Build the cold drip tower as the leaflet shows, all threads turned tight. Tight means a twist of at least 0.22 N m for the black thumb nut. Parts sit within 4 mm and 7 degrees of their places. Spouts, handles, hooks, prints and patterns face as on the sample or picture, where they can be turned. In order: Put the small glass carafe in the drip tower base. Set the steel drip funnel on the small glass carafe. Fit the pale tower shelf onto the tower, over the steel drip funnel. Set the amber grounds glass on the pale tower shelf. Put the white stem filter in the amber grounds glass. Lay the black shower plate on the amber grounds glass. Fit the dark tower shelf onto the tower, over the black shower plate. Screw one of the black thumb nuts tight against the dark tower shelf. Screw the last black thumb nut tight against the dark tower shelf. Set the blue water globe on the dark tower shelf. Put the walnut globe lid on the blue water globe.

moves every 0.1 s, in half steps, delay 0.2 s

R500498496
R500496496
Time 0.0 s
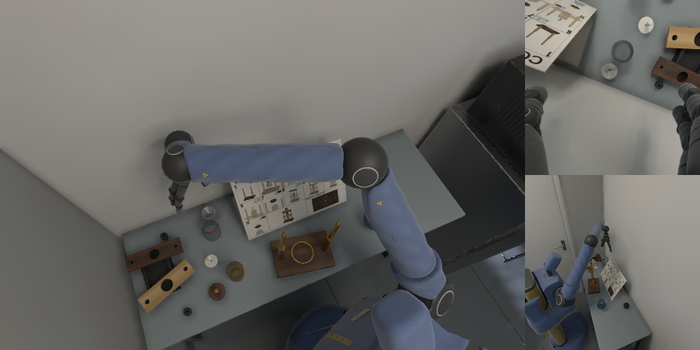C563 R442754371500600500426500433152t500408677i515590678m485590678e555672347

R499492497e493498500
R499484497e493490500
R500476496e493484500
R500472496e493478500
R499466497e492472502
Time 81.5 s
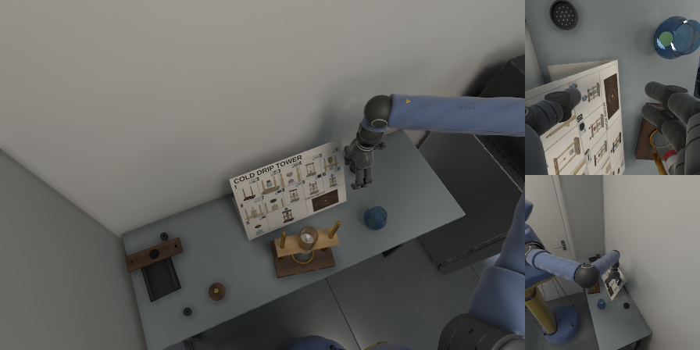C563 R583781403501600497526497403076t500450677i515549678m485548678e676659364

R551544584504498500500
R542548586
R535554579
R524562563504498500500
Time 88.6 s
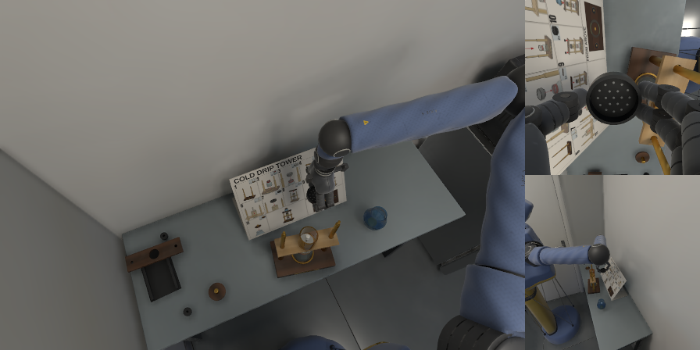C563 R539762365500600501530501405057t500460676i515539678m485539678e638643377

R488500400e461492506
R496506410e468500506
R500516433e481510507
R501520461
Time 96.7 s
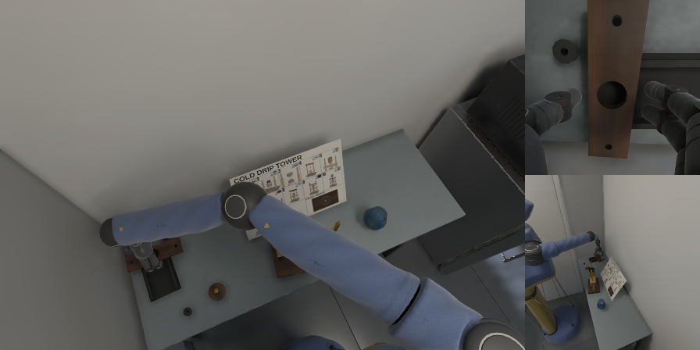C563 R388827335501600500537500407076t500450677i515548678m485548678e487694328

R503510499
hold
hold
hold
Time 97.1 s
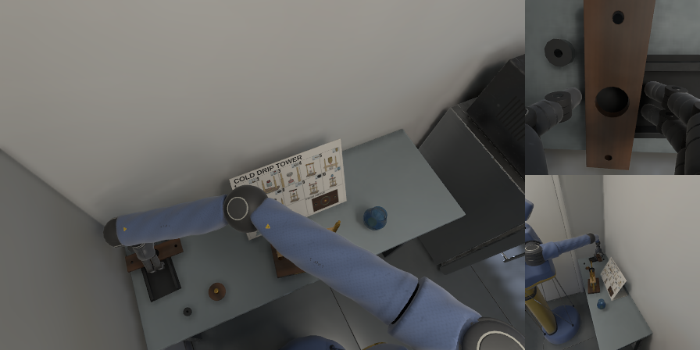C563 R388830335500600500538500407076t500450677i515548678m485548678e488698329

hold
hold
R504498500
hold
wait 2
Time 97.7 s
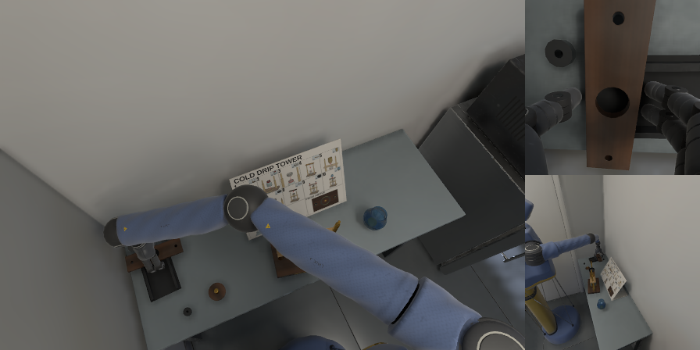C563 R389830335500600500538500407076t500450677i515548678m485548678e489698329

Rt500505500i500495500m500495500
R500496496
Rt500505500i500495500m500495500
R499496497t500505500i500495500m500495500
Rt500505500i500495500m500495500
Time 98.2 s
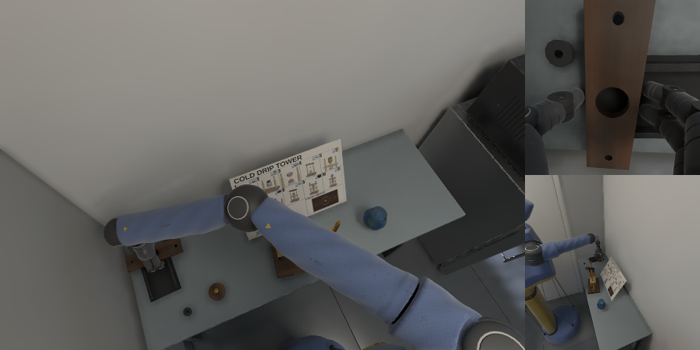C563 R388830335500600500538500407067t500455677i515544678m485544678e488698329

Rt500505500i500495500m500495500
Rt500501500i500499500m500499500
Rt500510498i500493499m500493499
R501496498t500520495i500486497m500486497
R502482497t500526493i500480496m500481496
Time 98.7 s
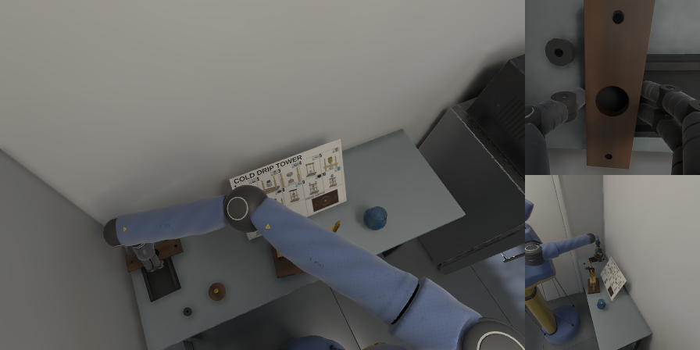C563 R388830335500600500538500407061t500458677i515541678m485541678e488698329

R502462497m500481496
R503432499500502500500t500525493i500479495m500479495
R504410500
R506394499500502500500
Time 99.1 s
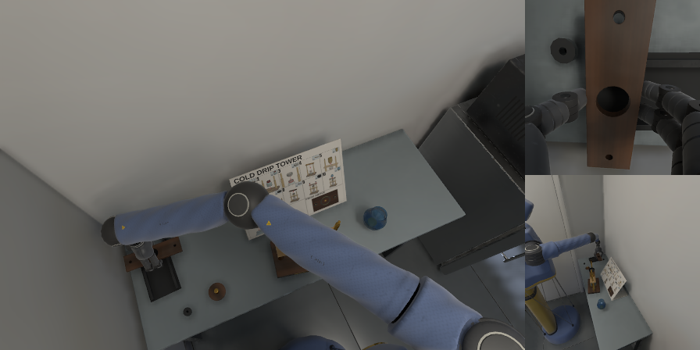C563 R388823334500600500537501407058t500460676i515541678m485541678e489693331

R508390498501504498500
R517390499
R529394499498502499500
R548406502498504499500e543438544
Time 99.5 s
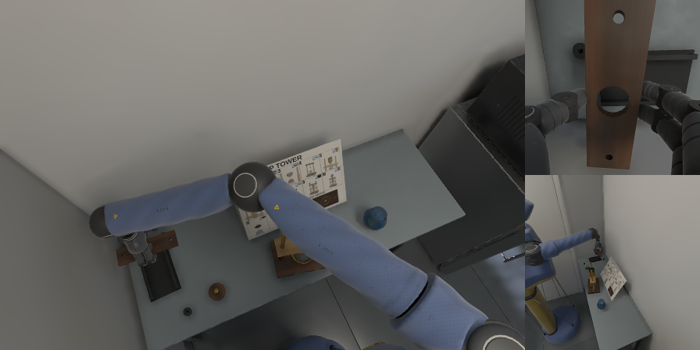C563 R390800335499600501535502406058t500460676i515540678m485540678e494677337

R568420505e555440552
R584434506498502499500e568446560
R596444506498504499500e572436555
R603452506e577432551
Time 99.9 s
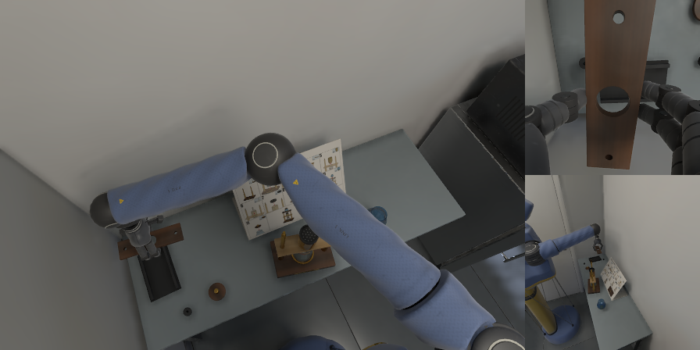C563 R403782336499600501533502406058t500460676i515540678m485540678e507663350

R606456506499502497500
R606458506499504497500
R603460506
R604458507499502497500
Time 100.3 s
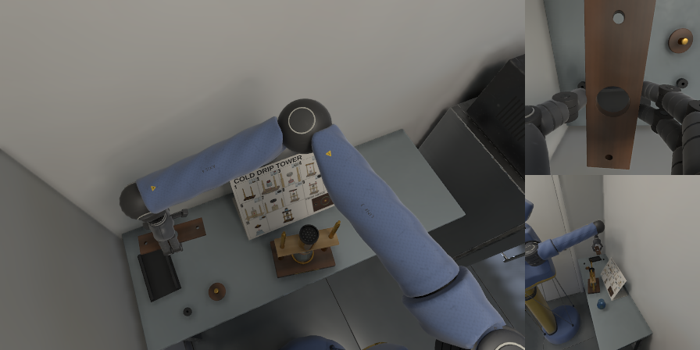C563 R425773337499600502531502405058t500460676i515540678m485540678e525651361

R603456506498504499500
R599452504e587460531
R601450505499504497500e583430515
R599448504e583430510
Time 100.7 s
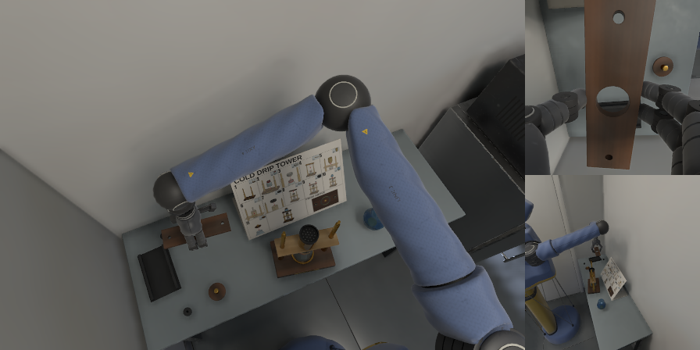C563 R447764339498600502529503404058t500460676i515540678m485540678e546643370

R598448503499502497500e589452516
R599448504499502497500e595466518
R599452504499504497500e596472516
R600452502499504497500e600474514
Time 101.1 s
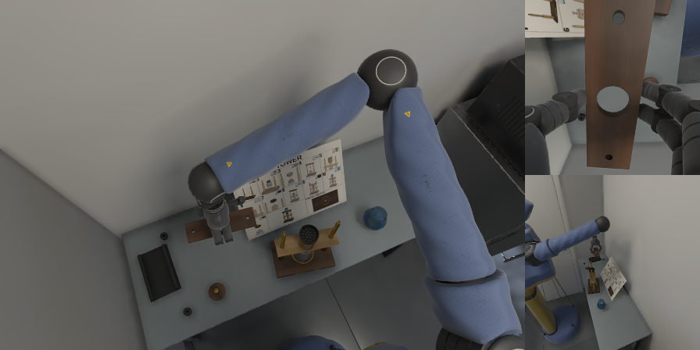C563 R468753340498600503527503404058t500460676i515540678m485540678e565630373

R600454500499504497500e600478511
R604460497e606482508
R605466496499502497500e607482504
R607474492501504498500e605460488
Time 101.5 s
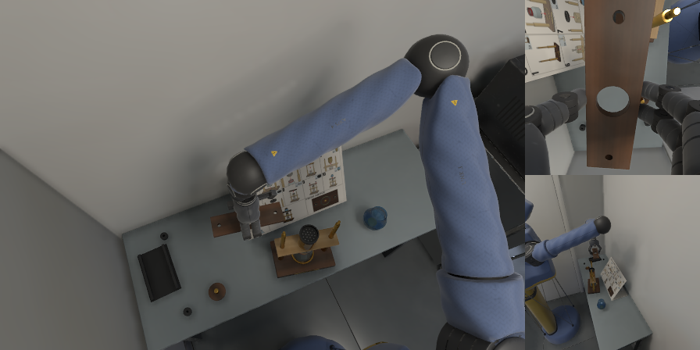C563 R491743341498600503524503403058t500460676i515540678m485540678e588625375

R608482490e604464486
R607490488499504497500e607490492
R608500486e608512498
R604510486e604522500
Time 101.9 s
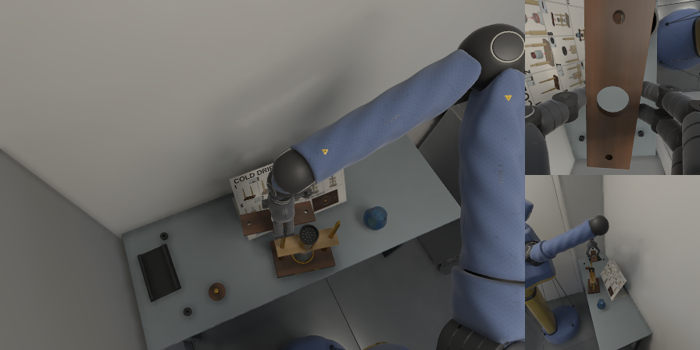C563 R511740340498600504522504403058t500460676i515540678m485540678e605618373

R590516486e590526500
R562524488e562528504
R537528490e533528507
R514518492e517518506
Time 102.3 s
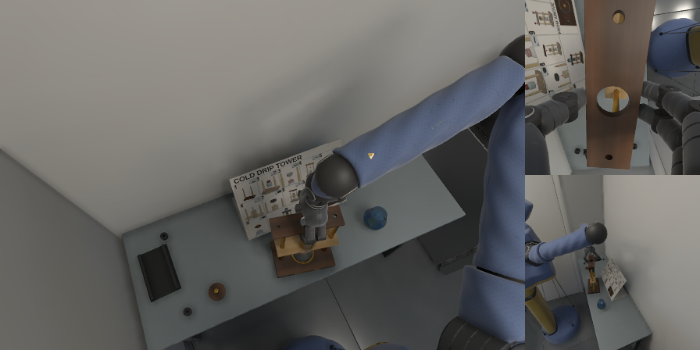C563 R533743337498600503521504402058t500460676i515540678m485540678e628623372

R503504495e512510503
R500498496500502500500e512506500
hold
R500496496500500500500
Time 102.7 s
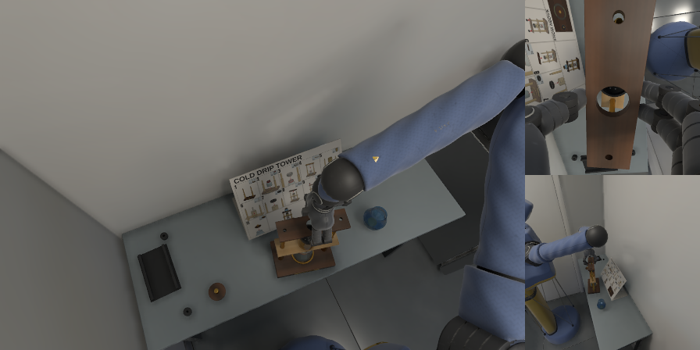C563 R535746337499600503521503402058t500460676i515540678m485540678e629624373

R499498497
R497500498
R497504498498500499500
R498508496
